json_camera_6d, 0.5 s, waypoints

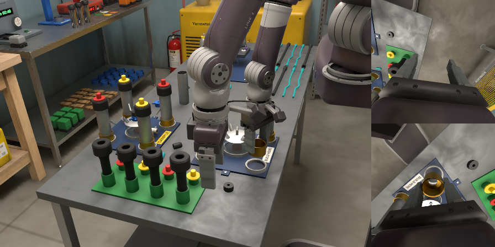R 212 63 1079, 7 87 49, -77 36 -53, 52. L 56 96 752, 6 87 48, -27 48 -83, 74. Base. Camera 681, -6 -87 -48
{"right": {"position": [0.212, 0.063, 1.079], "rotation": [0.636, 0.340, -0.693, -0.769, 0.356, -0.531], "gripper": 0.052}, "left": {"position": [0.056, 0.096, 0.752], "rotation": [0.961, 0.080, -0.264, -0.269, 0.482, -0.834], "gripper": 0.074}, "base": [0.000, 0.000, 0.000]}

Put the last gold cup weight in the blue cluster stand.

{"right": {"position": [0.213, 0.068, 1.081], "rotation": [0.636, 0.338, -0.694, -0.769, 0.351, -0.533], "gripper": 0.046}, "left": {"position": [0.056, 0.096, 0.752], "rotation": [0.961, 0.080, -0.264, -0.269, 0.483, -0.833], "gripper": 0.074}, "base": [0.000, 0.000, 0.000]}
